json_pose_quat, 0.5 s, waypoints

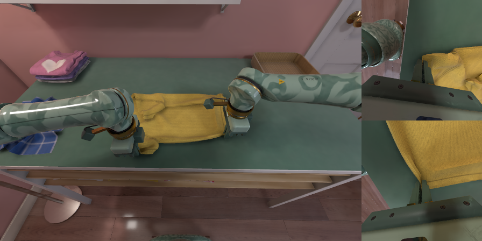R 469 -164 14, 1 0 -100, 100 0 1, 4. L 404 147 14, 1 -1 -100, 100 1 1, 3. Base. Head 0 52. Camera 179 0 456, 62 0 -78, 0 -100 0
{"right": {"position": [0.469, -0.164, 0.014], "rotation": [0.002, 0.706, 0.709, 0.002], "gripper": 0.004}, "left": {"position": [0.404, 0.147, 0.014], "rotation": [0.006, 0.704, 0.710, 0.001], "gripper": 0.003}, "base": [0.000, 0.000, 0.000], "head": [-0.001, 0.901]}

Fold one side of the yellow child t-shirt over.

{"right": {"position": [0.474, -0.164, 0.013], "rotation": [-0.001, 0.705, 0.710, 0.001], "gripper": 0.006}, "left": {"position": [0.410, 0.147, 0.013], "rotation": [0.002, 0.705, 0.709, 0.004], "gripper": 0.005}}
